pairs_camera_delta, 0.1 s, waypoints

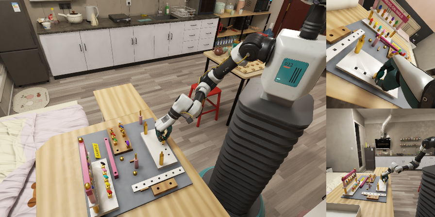R -2 158 984, -5 81 59, -91 20 -35, 4, tips 17 33 124, 17 58 126, 7 45 63, -10 43 56, -22 42 51. Base. Camera 801, 5 -78 -62

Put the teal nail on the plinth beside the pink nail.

position x=+0 y=+4 z=+4 rotation rx=+0.1 ry=+0.0 rz=-0.1 grip=-4 thumb thumb_x=+2 thumb_y=+12 thumb_z=-4 index index_x=+1 index_y=-15 index_z=-5 middle middle_x=+0 middle_y=+0 middle_z=+0 ring ring_x=+0 ring_y=+0 ring_z=+0 little little_x=+0 little_y=+0 little_z=+0 | base forward=+0 left=+0 turn_left=+0.0
